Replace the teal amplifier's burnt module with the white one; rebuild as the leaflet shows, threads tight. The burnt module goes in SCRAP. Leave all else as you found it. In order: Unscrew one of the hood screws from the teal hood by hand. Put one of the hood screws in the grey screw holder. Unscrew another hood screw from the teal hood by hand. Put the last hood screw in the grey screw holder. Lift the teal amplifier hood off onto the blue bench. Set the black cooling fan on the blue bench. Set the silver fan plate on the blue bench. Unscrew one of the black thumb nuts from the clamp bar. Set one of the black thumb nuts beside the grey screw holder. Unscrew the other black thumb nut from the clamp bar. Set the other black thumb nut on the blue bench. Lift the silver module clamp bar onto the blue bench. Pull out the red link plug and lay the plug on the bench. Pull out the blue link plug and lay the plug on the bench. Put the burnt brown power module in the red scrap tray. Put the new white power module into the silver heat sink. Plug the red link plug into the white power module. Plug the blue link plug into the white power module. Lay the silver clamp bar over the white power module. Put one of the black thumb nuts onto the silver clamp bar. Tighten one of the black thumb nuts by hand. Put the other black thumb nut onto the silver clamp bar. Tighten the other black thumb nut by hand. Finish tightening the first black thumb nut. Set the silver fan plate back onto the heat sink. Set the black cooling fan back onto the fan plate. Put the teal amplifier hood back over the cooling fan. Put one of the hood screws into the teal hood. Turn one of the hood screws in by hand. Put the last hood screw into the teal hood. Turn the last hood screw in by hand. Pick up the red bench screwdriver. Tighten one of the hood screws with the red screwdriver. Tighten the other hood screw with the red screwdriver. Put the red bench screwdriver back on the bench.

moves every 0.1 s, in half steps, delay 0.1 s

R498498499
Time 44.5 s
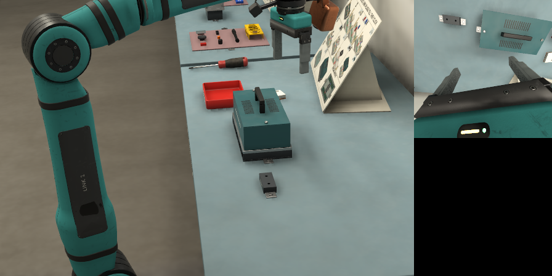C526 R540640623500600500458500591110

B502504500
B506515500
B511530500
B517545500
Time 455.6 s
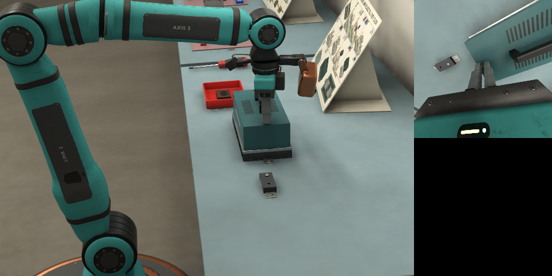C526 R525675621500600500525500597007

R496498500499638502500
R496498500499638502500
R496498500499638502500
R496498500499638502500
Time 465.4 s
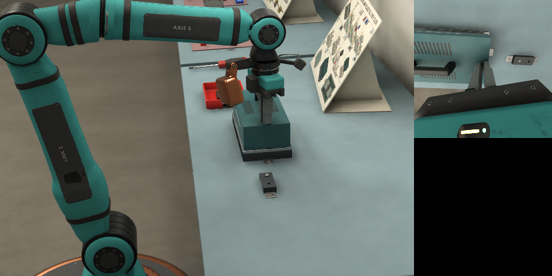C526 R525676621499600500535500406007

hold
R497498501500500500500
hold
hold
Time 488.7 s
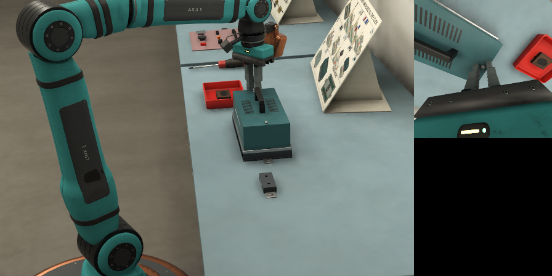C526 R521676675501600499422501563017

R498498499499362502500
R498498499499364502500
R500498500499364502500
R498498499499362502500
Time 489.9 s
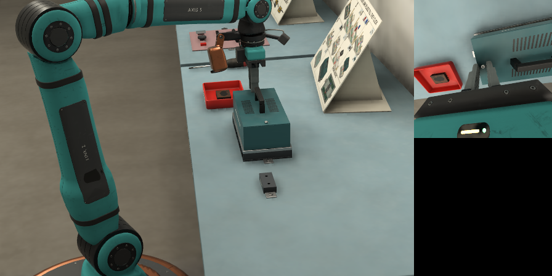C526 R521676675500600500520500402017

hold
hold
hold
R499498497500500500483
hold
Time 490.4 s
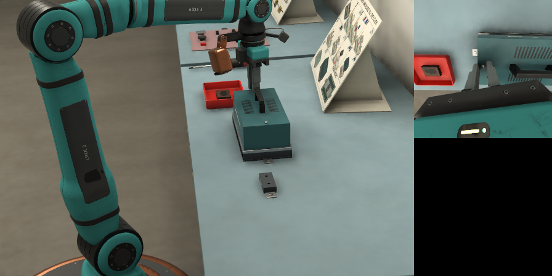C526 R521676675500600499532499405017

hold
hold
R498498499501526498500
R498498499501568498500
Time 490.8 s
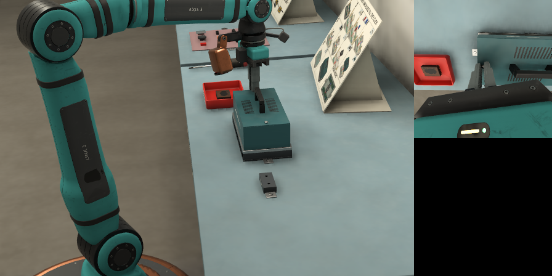C526 R521676675500600499532499405008

R498498499503610499500
R498498499502630501500
R498498499502636501500
R498498499503638499500
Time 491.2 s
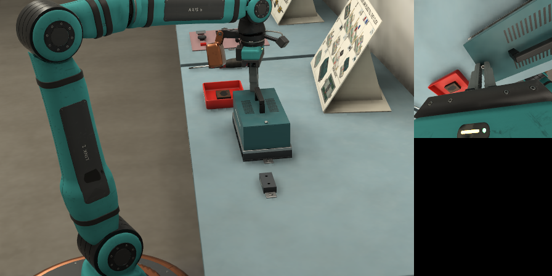C526 R521676675500600499471500404008

R498498499501638498500
R498498499501638498500
R498498499501638498500
R498498499503638499500
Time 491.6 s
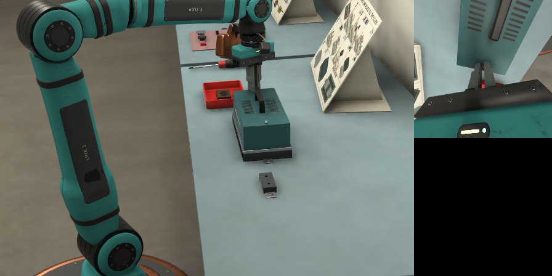C526 R521676675500600499410500457008

R498498499503638499500
R498498499501636498500
R498498499501636498500
R498498499501636498500
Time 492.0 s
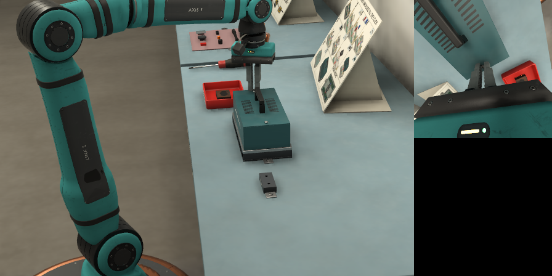C526 R521676675500600500407500537008

R498498499501638498500
R498498499501638498500
R498498499501638498500
R498498499501638498500
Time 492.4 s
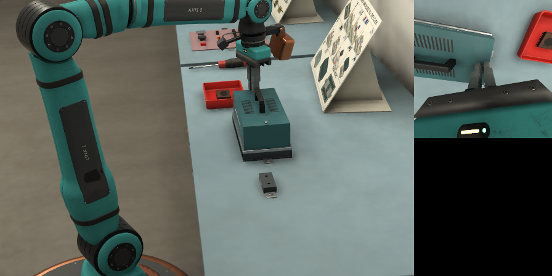C526 R521676675500600500464500593008

R498498499500638500500
R498498499500638500500
R498498499500638500500
R498498499500636500500
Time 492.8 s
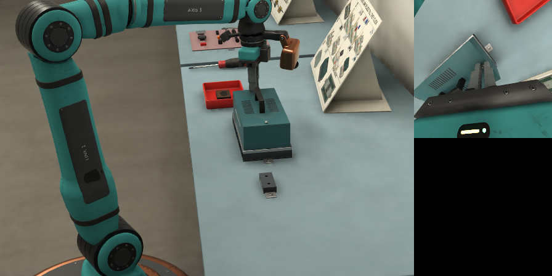C526 R521676675501600500545499589008

R499498497500636500500
R499498497500636500500
R499498497500638500500
R499498497500638500500
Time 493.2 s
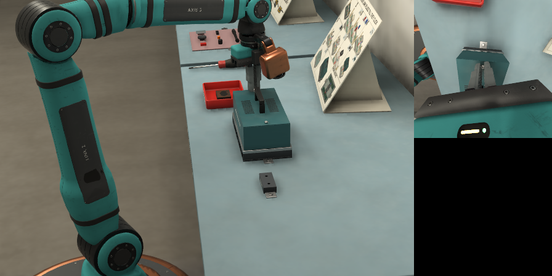C526 R521676675501600500596499528008

R499498497500638500500
R498498499500638500500
R498498499500612500500
R498498499500570500500
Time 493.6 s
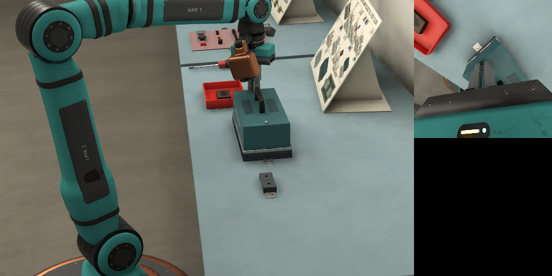C526 R521676675501600500586499449008

hold
hold
hold
hold
R498498499502500501510
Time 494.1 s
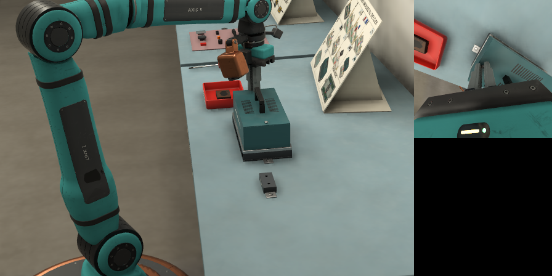C526 R521676675501600499573499432008

hold
hold
hold
R499498497500474500500
R499498497498430499500
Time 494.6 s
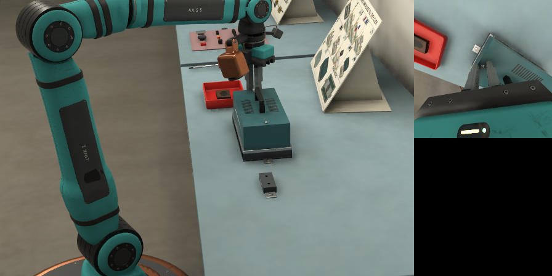C526 R521676675500600500573500432018

R498498499498390499500
R498498499498368499500
R498498499500364500500
R498496499500362500500
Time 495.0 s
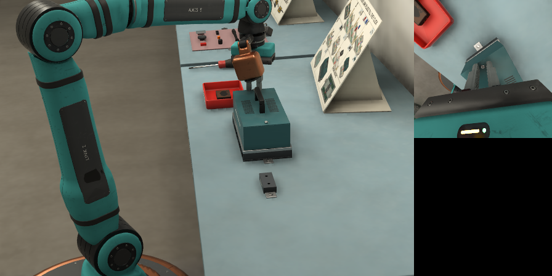C526 R521676675501600500598499478018

R498496499500362500500
R498498499500362500500
R498498499500362500500
R498498499500362500500
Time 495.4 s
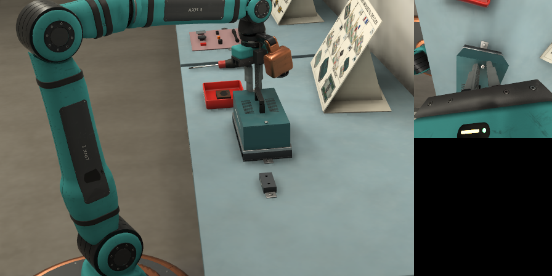C526 R521676675500600500582500557018

R498498499500362500500
R499498497500364500500
R499498497500364500500
R499498497500364500500
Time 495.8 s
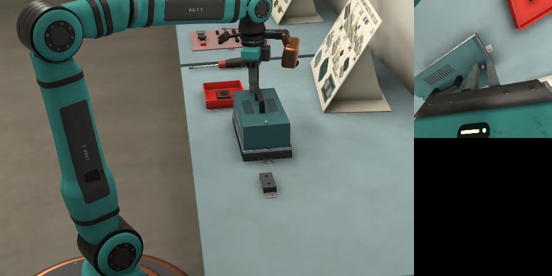C526 R521676675500600500514500599018

R498498499500362500500
R498498499500362500500
R498498499500362500500
R498498499500362500500
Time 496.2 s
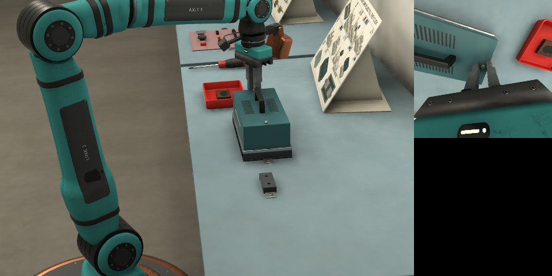C526 R521676675500600499437501577018

R498498499500362500500
R498498499500362500500
R498498499500364500500
R498498499499364502500
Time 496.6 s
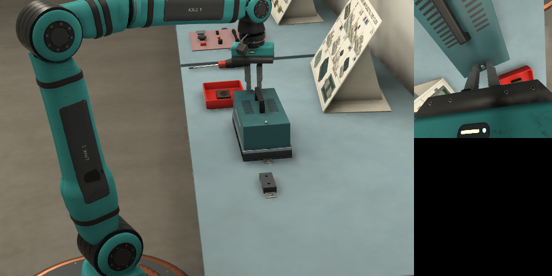C526 R521676675501600500400501506018

R499498497499364502500
R499498497499362502500
R498498499500362500500
R498498499500362500500
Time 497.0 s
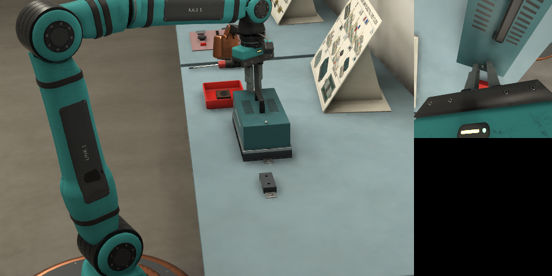C526 R521676675500600500428500431018

R498498499498362499500
R498498499497362501500
R498498499497388501500
R500498500499432502500
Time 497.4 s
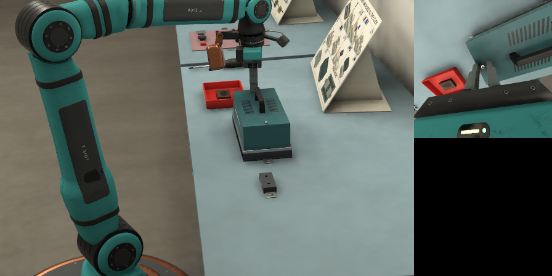C526 R521676675501600500502500400018

hold
R498496499500494500500
hold
R498496499501500498482
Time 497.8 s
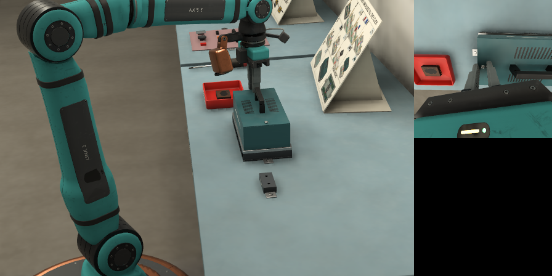C526 R521676675500600500532500405018

R498498499
hold
hold
R498498499500508500500
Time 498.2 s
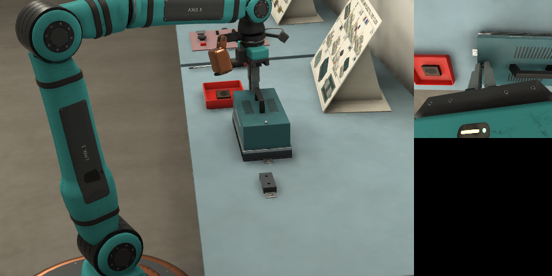C526 R521676675501600500532500405007

R498498499500546500500
R498500499500590500500
R498500499500624500500
R498500499500636500500
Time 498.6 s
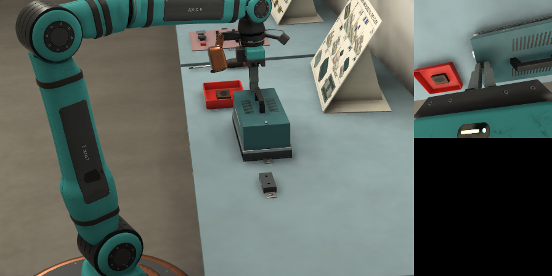C526 R521676675501600500501500400007

R498500499503638499500
R498500499503638499500
R498500499503636499500
R498498499503636499500
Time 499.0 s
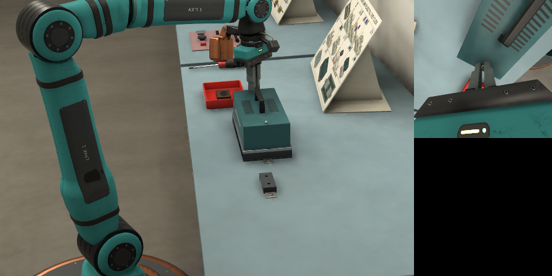C526 R521676675500600500427500432007

R498498499501638498500
R498500499501638498500
R498498499501638498500
R498498499503638499500
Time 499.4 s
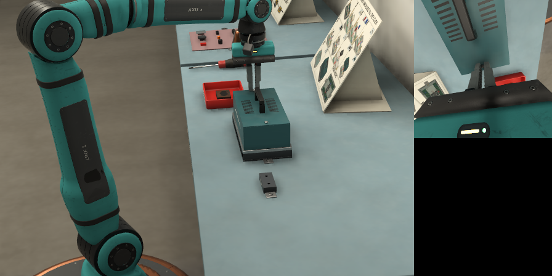C526 R521676675500600499400500507007

R498498499501638498500
R498498499501638498500
R498498499500636500500
R498498499501636498500
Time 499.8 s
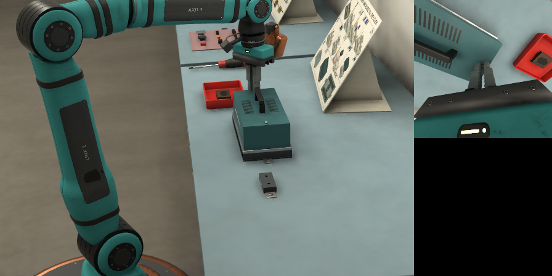C526 R521676675500600500438500578007

R498498499501636498500
R498498499501638498500
R498498499500638500500
R498498499500638500500
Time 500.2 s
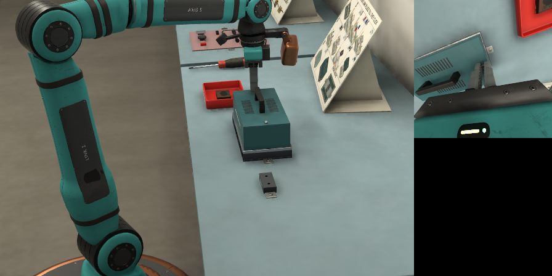C526 R521676675501600500515500599007

R498498499500638500500
R498498499500638500500
R498498499500638500500
R498498499500636500500
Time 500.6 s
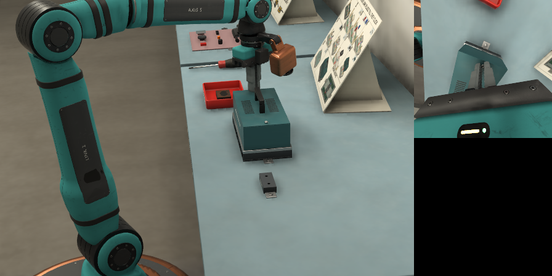C526 R521676675501600500583500556007

R498498499500636500500
R498498499500638500500
R498498499500638500500
R498498499502630501500
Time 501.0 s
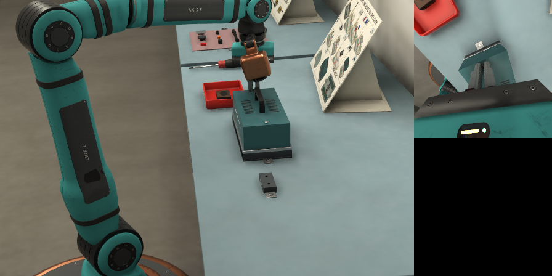C526 R521676675501600499597499477007

R498498499502592501500
hold
R498498499500514500500
hold
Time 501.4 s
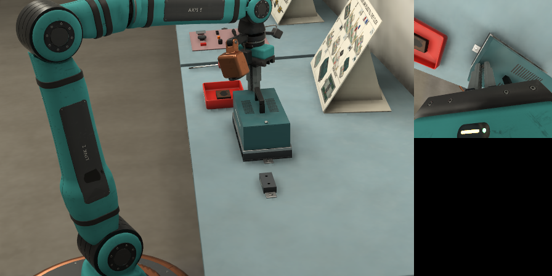C526 R521676675500600500574500433007

hold
hold
R498498499500500500510
hold
hold
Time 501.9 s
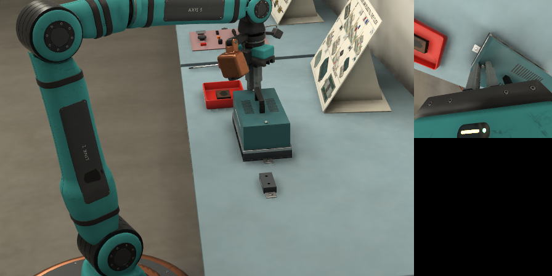C526 R521676675500600500573500432017

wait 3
R498496499
R499478508
R498458519500494500537
R495448535500466500500
R494452548500432500500
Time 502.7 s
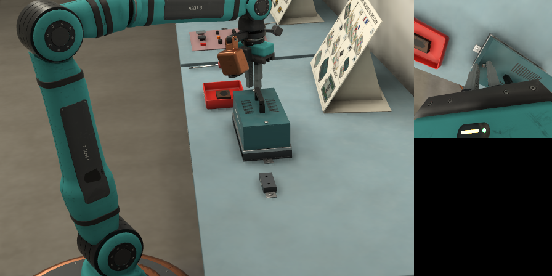C526 R521673676500600500574500433019

R493458565500398500500
R493460580500378500500
R493462591500366500500
R492460597500362500500
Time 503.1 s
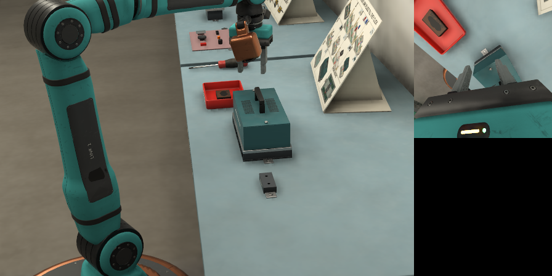C526 R520665686500600499597499477054

R491460601500362500500
R491458601500364500500
R491460601500364500500
R491460601502364501500
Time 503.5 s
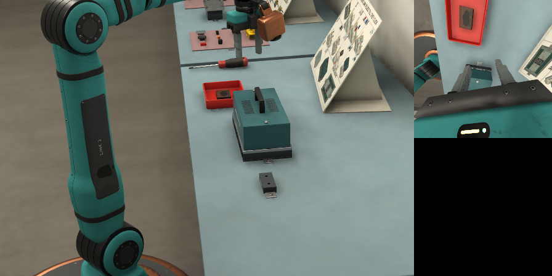C526 R519659704501600499583500556054

R492462602501364503500
R491464601501364503500
R493472600502362501500
R492484597502362501500
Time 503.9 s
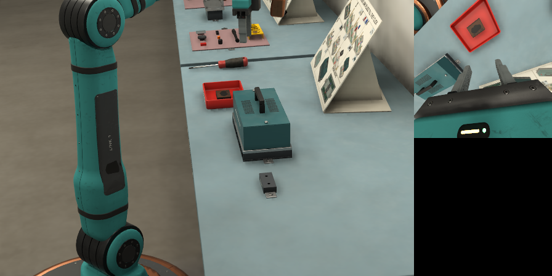C526 R518652721500600499516501599054

R491500599502362501500
R493514600500364500500
R492530602500364500500
R493542600502364501500
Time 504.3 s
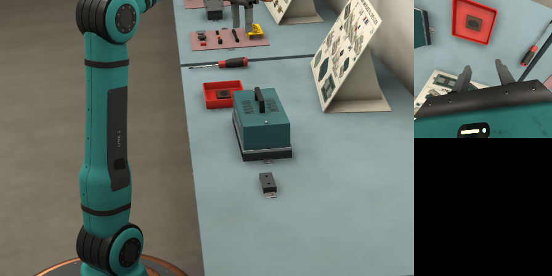C526 R517651739501600499438501578054

R494550598501364503500
R494554598501366503500
R494554598500366500500
R491554599500366500500
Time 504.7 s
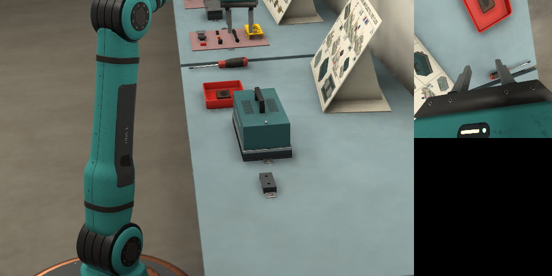C526 R516660756500600499400501508054

R492552597500364500500
R492552597499364502500
R495552596499364502500
R493550591499366502500
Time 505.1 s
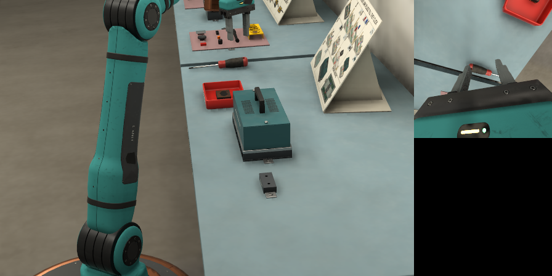C526 R515669774501600499425500433054

R494546578501376503500
R495542561502394501500
R497536542502432501500
R496534529500466500500
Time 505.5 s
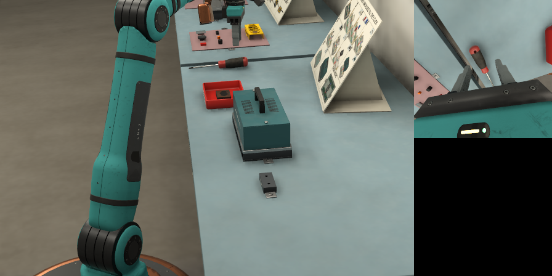C526 R514678789500600500491500400054

R497526516
R498516510
hold
hold
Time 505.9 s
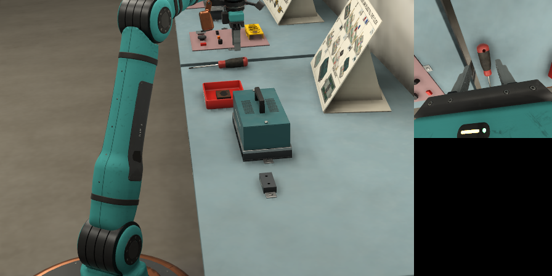C526 R514683793500600499506499400054

hold
hold
hold
R502496496
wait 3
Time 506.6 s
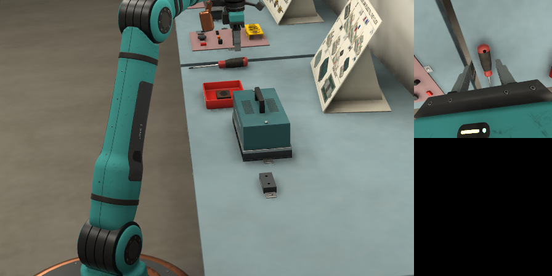C526 R514684793500600499506499400054

hold
R499512493502502501500
R500526489
R501540487
R500544489500502500500
R499548493
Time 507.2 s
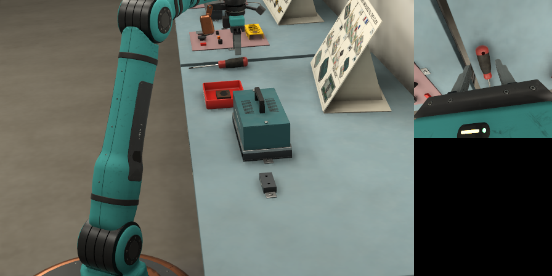C526 R514688792500600500505500400054

R498548495
R499542497
R499532497
R499520497
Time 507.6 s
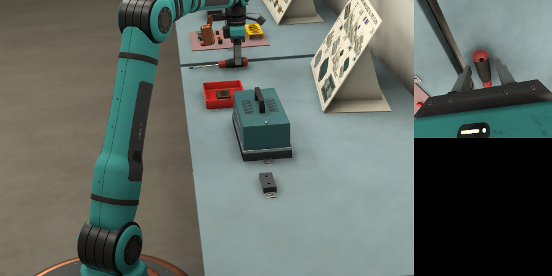C526 R514696791500600500504500400054

R499510497
R499502497
hold
R499498497501500498460
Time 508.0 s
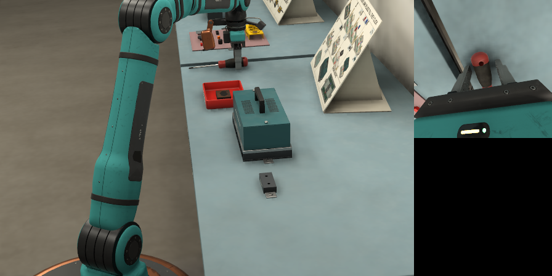C526 R514699791500600500504500400054

R499496497501500498460
R499496497500500500460
R499496497500500500467
hold
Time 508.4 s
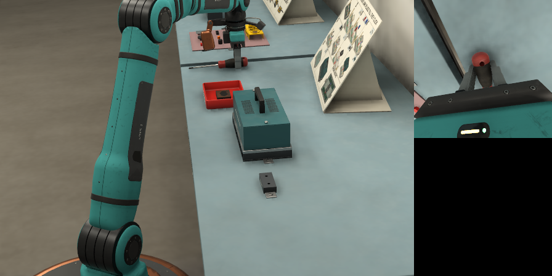C526 R514700791501600500504500400033

hold
hold
hold
R498474495
R497454488
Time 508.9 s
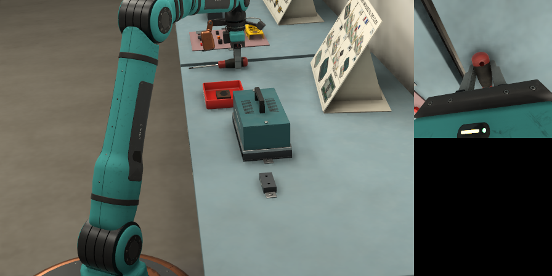C526 R514700791501600500505500400033

R490440467
R484442443500506500500
R476450420500530500500
R473458403500560500500
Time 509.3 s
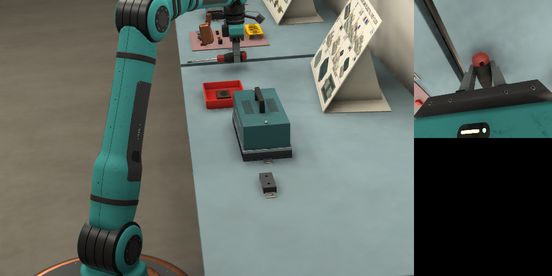C526 R513692787501600500504500400033

R470464389502584501500
R466468378502592501500
R464470373502590501500
R463474370499586502500
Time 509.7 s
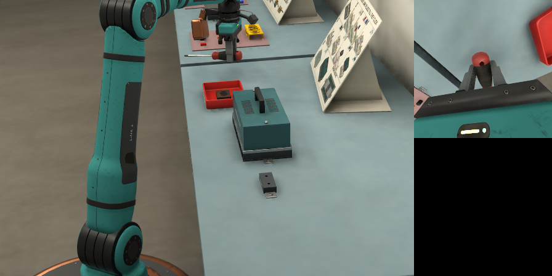C526 R508686769501600500463501407033

R463476370499582502500
R463476370499578502500
R463476370500578500500
R464476368500578500500
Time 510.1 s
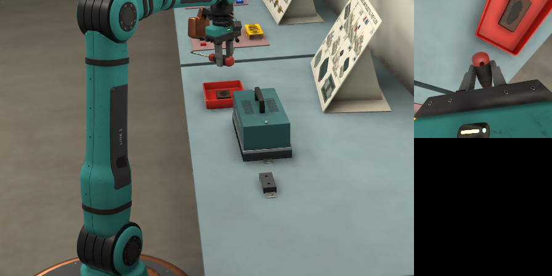C526 R502682748500600500422500437033

R463478370500578500500
R463476370500576500500
R463476370500576500500
R463476370500576500500
